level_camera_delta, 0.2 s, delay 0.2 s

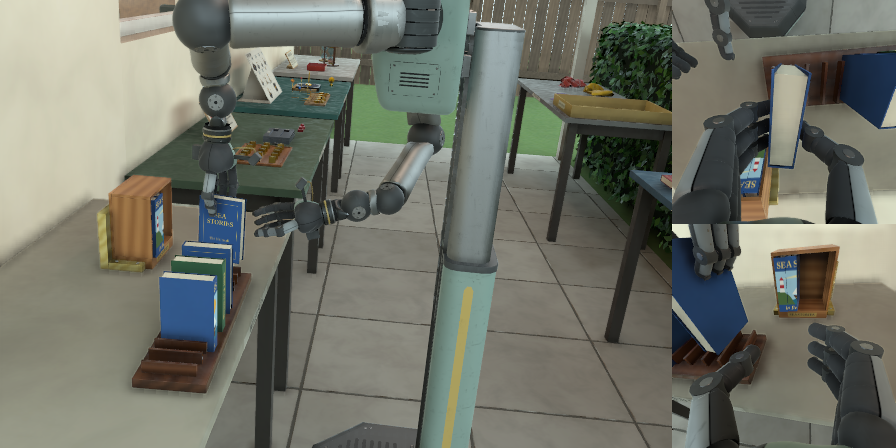R -142 574 1494, -96 25 -10, -10 1 100, 56, tips 0 -38 145, 23 36 147, 0 36 147, -23 36 147. L -232 489 1383, -1 100 -1, -21 -1 -98, 22, tips 0 20 144, 23 -19 147, 0 -19 146, -23 -20 146. Base. Camera 682, 2 35 94, 100 -6 0

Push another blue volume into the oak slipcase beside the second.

R500500500500500500501t500500500i500501500m500500500r500500500 L500499501497569508485t500471486i500517494m500516494r500516494 B500500500
